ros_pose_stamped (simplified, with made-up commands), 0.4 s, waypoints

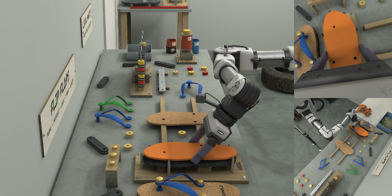R 758 281 63, 59 -6 -80, -9 -100 0, 96. Camera 975 1447 711, -6 -92 -38, -100 7 0
pose: {position: {x: 0.7582, y: 0.2810, z: 0.0631}, orientation: {x: 0.949, y: -0.044, z: 0.312, w: 0.015}}
gripper: {position: 0.0959}

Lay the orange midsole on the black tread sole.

pose: {position: {x: 0.7582, y: 0.2810, z: 0.0600}, orientation: {x: 0.948, y: -0.043, z: 0.314, w: 0.019}}
gripper: {position: 0.1099}
